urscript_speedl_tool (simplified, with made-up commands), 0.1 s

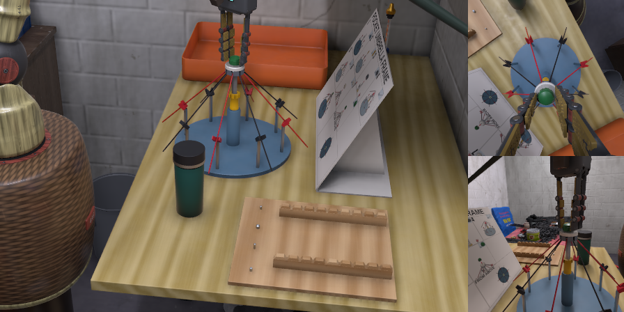R 21 701 1644, 0 100 1, -80 0 60, 36. Camera 1831, 1 52 85, 100 -2 0

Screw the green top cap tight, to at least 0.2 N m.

speedl(in_tool([0.000, 0.000, 0.000, 0.02, 0.03, -2.27]), a=5)
rq_move(184)
